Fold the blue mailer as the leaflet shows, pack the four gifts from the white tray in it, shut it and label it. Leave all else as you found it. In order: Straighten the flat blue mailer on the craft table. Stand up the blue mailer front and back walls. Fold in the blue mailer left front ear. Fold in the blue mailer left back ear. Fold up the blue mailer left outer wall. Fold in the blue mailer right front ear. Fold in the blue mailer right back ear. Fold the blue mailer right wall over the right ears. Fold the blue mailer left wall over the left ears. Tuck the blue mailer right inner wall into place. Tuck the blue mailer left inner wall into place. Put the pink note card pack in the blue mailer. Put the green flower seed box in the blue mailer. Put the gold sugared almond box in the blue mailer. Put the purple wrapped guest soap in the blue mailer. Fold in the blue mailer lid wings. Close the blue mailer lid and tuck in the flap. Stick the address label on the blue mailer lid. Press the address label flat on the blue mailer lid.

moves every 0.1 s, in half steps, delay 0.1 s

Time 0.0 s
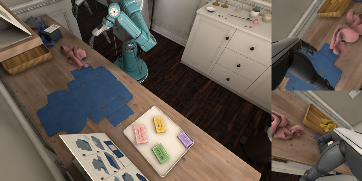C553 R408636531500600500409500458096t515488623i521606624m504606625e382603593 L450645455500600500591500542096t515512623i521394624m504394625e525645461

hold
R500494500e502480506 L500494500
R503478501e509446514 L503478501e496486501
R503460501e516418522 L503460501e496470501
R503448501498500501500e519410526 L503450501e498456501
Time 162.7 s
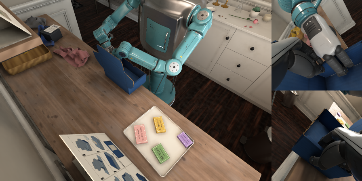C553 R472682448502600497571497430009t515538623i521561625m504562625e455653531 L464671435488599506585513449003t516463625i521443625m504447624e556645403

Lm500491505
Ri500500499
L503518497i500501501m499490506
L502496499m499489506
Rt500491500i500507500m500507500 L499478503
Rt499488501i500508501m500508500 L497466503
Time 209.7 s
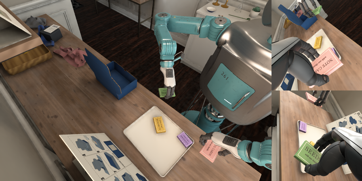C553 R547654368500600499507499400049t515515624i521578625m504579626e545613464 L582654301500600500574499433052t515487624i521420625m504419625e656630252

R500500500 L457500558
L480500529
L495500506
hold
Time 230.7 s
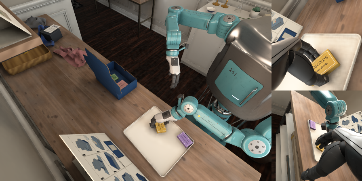C553 R556654389499600500505500400080t515499625i521594626m504594625e566611483 L539688337500600500599500516049t515487625i521421626m505424626e624648300

Lt500501500i500506500
Li500506500
Lt500499500i500501500m500501500
Lt501490499i500505499m500504499
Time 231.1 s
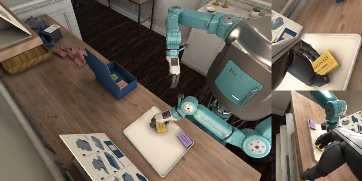C553 R556654389499600500505500400080t515499625i521594626m504594625e566611483 L539688337500600500599500516048t515488625i521425626m505424626e624648300

Lt501481497i499510497m500506498
Lt502475496i499514497m500508498
L500492500t501477496
L500478500t501476496i500516497m500509498
R503504482500508500500t500501500m500499500 L500450500e488478489
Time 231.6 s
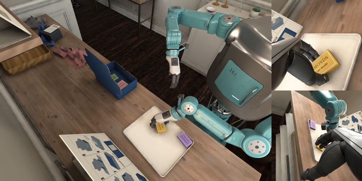C553 R556654389499600500505500400080t515499625i521594626m504594625e566611483 L539687337500600500599500516044t515485624i521426625m504425625e624648300

R510512451500522500500t500505501i500497501m500498500 L500418500e479466486
R514516426500532500500t500501500i500499500m500499500 L512410490500506500500e488468475
R516516417500536500500t500504500i500497500m500499500 L536430474500514500500e513480454
R514516418500536500500t500498500i500503500 L559454456500522500500
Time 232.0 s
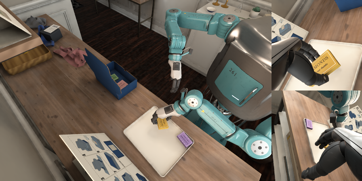C553 R558657378500600500488500401076t515502625i521592626m504593625e559614472 L541672336500600500599500513044t515486624i522427626m504426625e622642294

R516516417500536500500t500503500i500499500m500498500 L576470442500528500500
R516518417498538501500t500498500i500501500m500501500 L583480438499532498500
R516518417498538501500t500498499i500500499m500501500 L586482435501532497500
R516518419498536501500t500498500i500502500m500501500e487524395 L587482437501534497500
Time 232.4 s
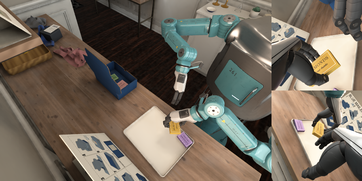C553 R561660360500600500462500407075t515503625i521592626m504593625e554621451 L557665324499600500600501493044t515486624i522427626m504426625e637642277

R514516420500536500500t500503500i500499500m500498500e493520393 L586482435499534498500
R514516420500536500500t500499500i500501500m501500500e503520392 L586482435500532500500
R514518420501536502500t500503500i500497500m500499500e512520391 L587482437502532499500
R516518419499536503500t500499500i500500499e520518393 L587482437501534497500
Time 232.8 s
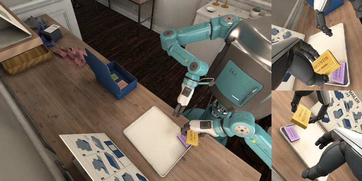C553 R564664343501600500439501421076t515502625i521593626m504592625e554625429 L575661311499600500595501470044t515486624i522427626m504426625e658636264

R516518417498536501500t500502500i500499500m500499500e527516395 L586482435501534497500
R514518418500536500500t500506500i500497500m500497500 L586482435500532500500
R514518420501536502500t500499500i499500500m500500499 L586482435500532500500t503476496
R513512437499528503500i500501500m500501500 L586482435501534497500
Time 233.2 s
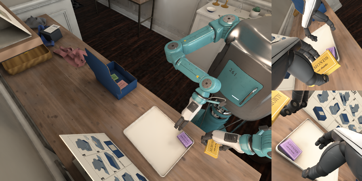C553 R567668326500600500420501439070t516506625i521590626m504591625e561628406 L593658298499600500585500448044t515486624i522427626m504426625e680625256

R507506470498514501500 L586482435501534497500
L566486450500526500500
L532492475
L508498493
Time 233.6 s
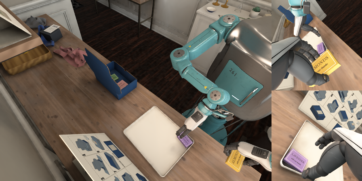C553 R569669320500600500415500447075t515502625i521592626m504592625e564629402 L609654287499600500573500432044t516486625i522427626m504426625e694613255

hold
hold
R509536489t500500499i500498500m500497500
R517570480t500506500i500496500m500495500
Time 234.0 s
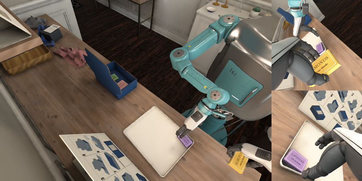C553 R569669320500600500415500447075t515502625i521592626m504592625e564630402 L609654286500600500573500431044t516486625i522427626m504426625e694613255

R514572485t500509500i500496500m500495500e520526490
R505550496t500505500i500496500m500495500
R501530502t500503500i500496500m500495500
R501520502t500502500i500495500
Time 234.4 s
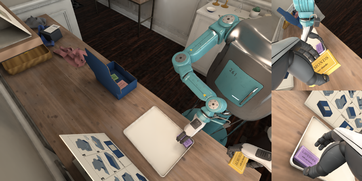C553 R571683318500600500415500447063t515509625i521587626m504586625e567634401 L609654286500600500573500432044t516486625i522427626m504426625e694613255

R500514500t500504500i500497500m500499500
R500514500t500501500m500499500
Rt500504500i500497500m500498500
R497504499t500499500i500499500m500499500
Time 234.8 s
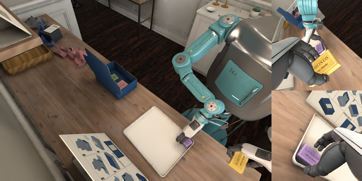C553 R571686318500600500415500447057t515511625i521583626m504583625e568636401 L609654286500600500573500432044t516486625i522427626m504426625e694613255

R492500496
R489500493i500501500m500501500
R486498490
R484500490
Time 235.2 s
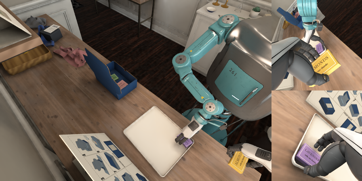C553 R569686317500600500415500447057t515511625i521583626m504583625e568635400 L609654286500600500573500432044t516486625i522427626m504426625e694613255

R484500490
R484500490
R489508493 Lt501476495m500508498
R495514497
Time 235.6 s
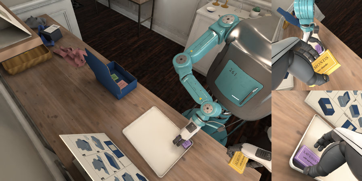C553 R566686315500600500415500447058t515510625i521583626m504583625e568635399 L609654286500600500573500432044t516486625i522427626m504426625e694613255

R500514500t500502500
Rt500501500i500497500m500497500
Ri500495500m500495500
R499512503t501500500m500495500
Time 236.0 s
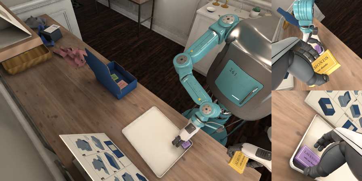C553 R566686314501600500415500447058t514509624i521581626m504582625e569635399 L609654286500600500573500432044t515486624i522427626m504426625e694613255

Ri500495500m500495500
Ri500495500m500495500
Ri500495500m500495500
Ri500494500m500495500
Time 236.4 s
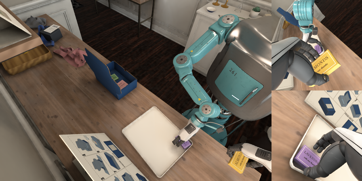C553 R566686314501600500415501447052t514508624i521575626m504575625e569635399 L609654286500600500573500432044t515486624i522427626m504426625e694613255

Ri500494500m500495500
Ri500494500m500495500
Ri500494500m500495500
Ri500494500m500495500
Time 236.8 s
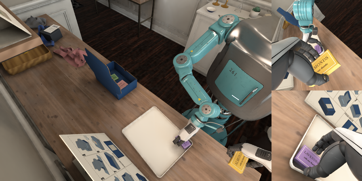C553 R566686314501600500415501447045t514508624i521568626m504569626e569635399 L609654286500600500573500432044t515486624i522427626m504426625e694613255

Ri500494500m500495500
Ri500499500m500495500
Rm500494499
Rt501508500i500494498m500499499
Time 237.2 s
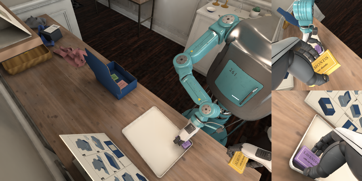C553 R566686314501600500415500447042t515507624i521565626m504564626e569635399 L609654286500600500573500432044t515486624i522427626m504426625e694613255

Rt501517499i500489497m500497498
Rt502526497i499484495m500494497
Rt502527497i499484495m500493497
R501504502
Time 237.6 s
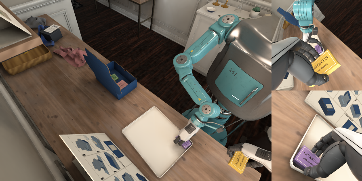C553 R566686314501600500415500447039t514509624i521562626m504563625e569635399 L609654286500600500573500432044t515486624i522427626m504426625e694613255

R499490503
R498460501
R501424502t502524496i499484495m500492498e482462495
R500410513501494502500e473454507
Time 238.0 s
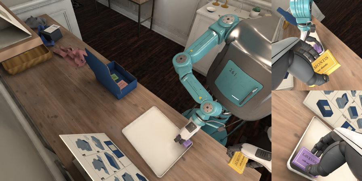C553 R566678314500600500415500447031t514515624i521559625m504561624e567631399 L609654286500600500573500432044t515486624i522427626m504426625e694613255

R498428532500484500500
R494454554500474500500
R492472568502466499500
R492478574502464499500t505525495 L500500500
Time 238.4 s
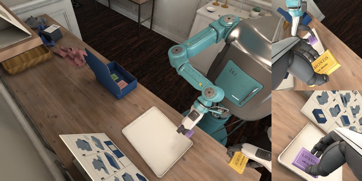C553 R565667324500600500425500433030t513514625i521558626m504560625e559627410 L609654286500600500573500432044t515486624i522427626m504426625e694613255

R491482576500462500500
R491482576500462500500e471482600
R491482576502462499500
R491482576501462497500
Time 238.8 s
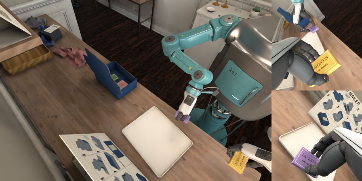C553 R563663340499600500446499416030t514513625i521558626m504559625e553623430 L609654286500600500573500432044t515486624i522427626m504426625e694613255

R491482576501462497500
R491482578500462500500
R491482576500462500500
R493482576501462497500 L488500516
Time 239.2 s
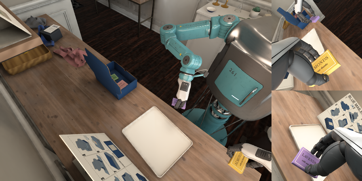C553 R561659357499600499471499404031t514513625i521558626m504560625e553619451 L609654286500600500573500432044t515486624i522427626m504426625e694613255

R491482576501464497500 L468500544
R491482576502464499500 L452500566
R491482576500462500500 L446500574
R494486559499470498500 L446498574
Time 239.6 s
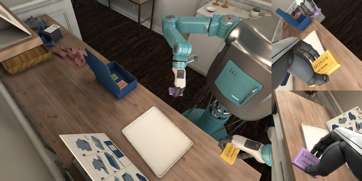C553 R560655373499600499498499400031t514513625i521558626m504560625e558614469 L600654298500600500573500432044t515486624i522427626m504426625e681624256

R496494528e510486526 L446498574
R498500507502496499500 L446500574
L448500573
R500500500 L459500557
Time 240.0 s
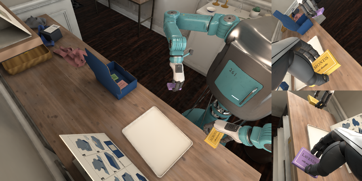C553 R559654376500600500505500400031t514513625i521558626m504560625e559613472 L589654313500600500573500432044t515486624i522427626m504426625e661632260

L480498529
hold
L502500499
hold
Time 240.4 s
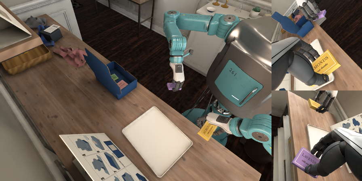C553 R559654376500600500505500400031t514513625i521558626m504560625e559613472 L586654317500600500573500432044t515486624i522427626m504426625e657633262

R499502498
R493504485
R486506471
R477512453
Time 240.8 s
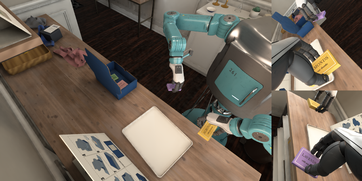C553 R558655373500600500505500400031t514513625i521558626m504560625e557613469 L586654317500600500573500432044t515486624i522427626m504426625e657633262

R473516441
R471520436
R471520436
R470520438
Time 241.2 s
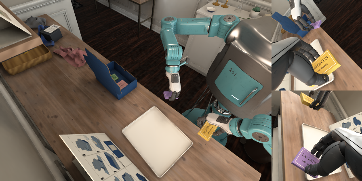C553 R552659360500600500505500400031t514513625i521558626m504560625e553617456 L586654317500600500573500432044t515486624i522427626m504426625e657633262

R470520438
R471522436
R471522436
R471520436
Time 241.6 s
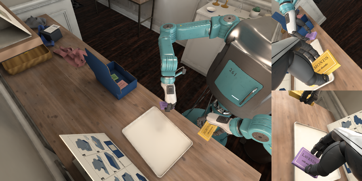C553 R546663347500600500505500400031t514513625i521558626m504560625e552619442 L586654317500600500573500432044t515486624i522427626m504426625e657633262

R472520438e500502433
R472520438
R472520438
R478532450
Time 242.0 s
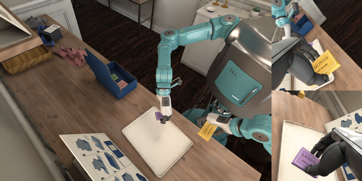C553 R540668334500600500505500400031t514513625i521558626m504560625e552620427 L586654317500600500573500432044t515486624i522427626m504426625e657633262

R485546465
R491560484
R496564495
R500550500
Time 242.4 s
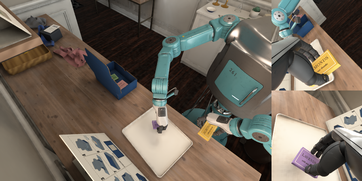C553 R537679329500600500505500400031t514513625i521558626m504560625e555626421 L586654317500600500573500432044t515486624i522427626m504426625e657633262

R500530500
R500520500
R500518500t504520497i499489496m500496499
R500512500t501507500i500496499m500498500
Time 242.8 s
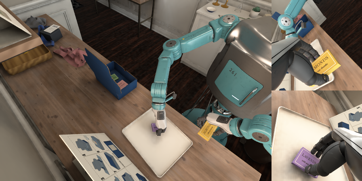C553 R537685329500600500505500400031t514513625i521558626m504560625e556629420 L586654317500600500573500432044t515486624i522427626m504426625e657633262

Rt500499500i500501500m500501500
Rt500499500i500501500
Rt500498500i500502500m500502500
Rt500497500i500502500m500503500
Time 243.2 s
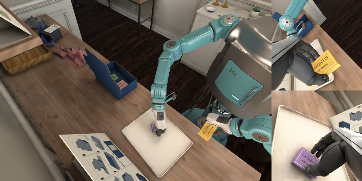C553 R537685329500600500505500400033t514512625i522560626m504561625e556629420 L586654317500600500573500432044t515486624i522427626m504426625e657633262

Rt500494500i500507500m500507500
Rt501491499i500517500m500515500
Rt501486499i500522500m500516501
Rm500515500
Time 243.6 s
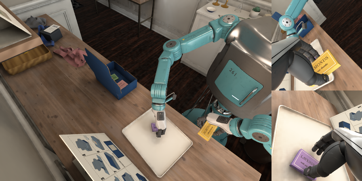C553 R537685329500600500505500400056t515504624i522576626m504575626e556629420 L586654317500600500573500432044t515486624i522427626m504426625e657633262

Rt501492499i499508499m500509500
hold
Rt501499500
Rt501501500
Rt500502501
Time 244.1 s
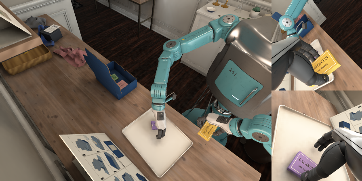C553 R537685329500600500505500400071t515498624i521584625m504584625e556629420 L586654317500600500573500432044t515486624i522427626m504426625e657633262

Rt500503501
Rt500504501
Rt500504500
R500500500t500505500
hold
Rt500503500
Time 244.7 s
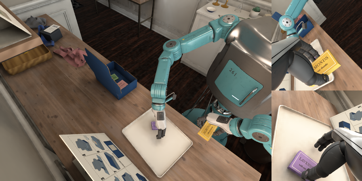C553 R537685329500600500505500400066t515503624i521584625m504584625e556629420 L586654317500600500573500432044t515486624i522427626m504426625e657633262

hold
Rt500502500
hold
Rt499496500i500505500m500505499
Rt499490500i500511500m500511500
Rt500487499i500513500m500513500
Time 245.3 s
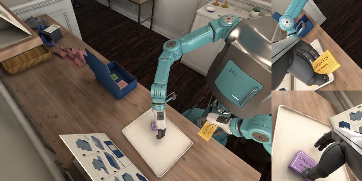C553 R537685329500600500505500400075t515499624i521589625m504589625e556629420 L586654317500600500573500432044t515486624i522427626m504426625e657633262

Rt500486497
Rt500493499
Rt500499501
Rt500505502
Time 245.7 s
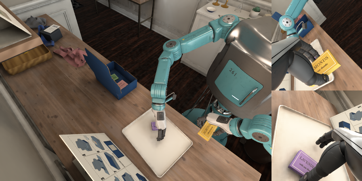C553 R537685329500600500505500400096t515487623i521598625m504598625e556629420 L586654317500600500573500432044t515486624i522427626m504426625e657633262

Rt500506502
Rt500506501
hold
hold
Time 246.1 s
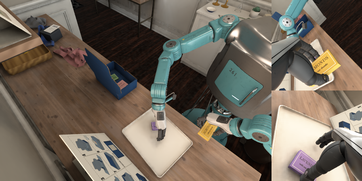C553 R537685329500600500505500400088t515495625i521598625m504598625e556629420 L586654317500600500573500432044t515486624i522427626m504426625e657633262

hold
R500488500
R499478504t500503500i500497500m500497500
R498482526500498500500t500505500i500495500m500495500e490486528
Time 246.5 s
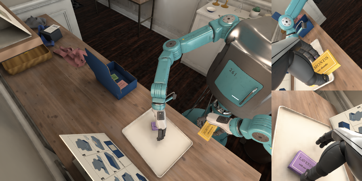C553 R537683329500600500505500400086t515496624i521597625m504597625e556628421 L586654317500600500573500432044t515486624i522427626m504426625e657633262

R498498547500496500500i500495500
R499512538t500504500i500497500m500496500
R500522515t500505501i500496501
R500524500t500502500i500498500
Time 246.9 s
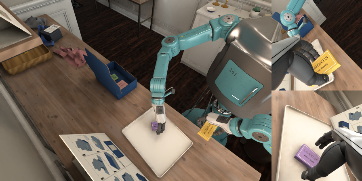C553 R537684336500600500506500400075t515502625i521591625m504592625e555628427 L586654317500600500573500432044t515486624i522427626m504426625e657633262

R501524497t500503500i500497500m500499500
R500516500t500511500i500493500m500496500
R500506500t500499500i500499500m500499500
Rt500497500i500502500
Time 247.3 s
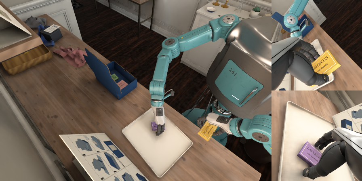C553 R537688336500600500506500400064t515509625i521586626m504589625e556630427 L586654317500600500573500432044t515486624i522427626m504426625e657633262

Rt500499499i500498500m500497500
Rm500495500
hold
Rt500505500i500496500m500495500
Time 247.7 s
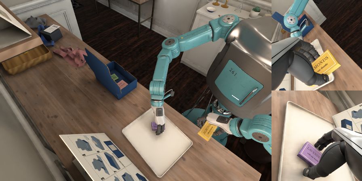C553 R537688336500600500507500400063t515507624i521584626m504586625e556630427 L586654317500600500573500432044t515486624i522427626m504426625e657633262

Rt500505500i500496500m500495500
Rt500505500i500496500m500495500
Rt500505500i500496500m500495500
Rt500505500i500495500m500495500
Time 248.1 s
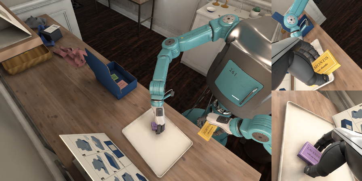C553 R537688336500600500507500400052t515513624i521580626m504580625e556630427 L586654317500600500573500432044t515486624i522427626m504426625e657633262

Rt500504500i500495500m500495500
Rt500504500i500494500m500495500
Rt500504500i500494500m500495500
Rt500499500i500497500m500495500
